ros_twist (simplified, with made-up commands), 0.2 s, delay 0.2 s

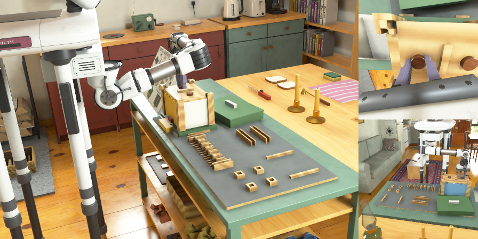R 592 391 187, 1 1 -100, 38 -92 0, 30. Base. Camera 236 -1453 807, 16 91 -39, 98 -21 -7

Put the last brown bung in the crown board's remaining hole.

twist: {linear: {x: 0.000, y: 0.000, z: 0.000}, angular: {x: 0.00, y: 0.00, z: 0.00}}
gripper: {position: 0.044}
cmd_vel: {linear: {x: 0.000, y: 0.000}, angular: {z: 0.00}}
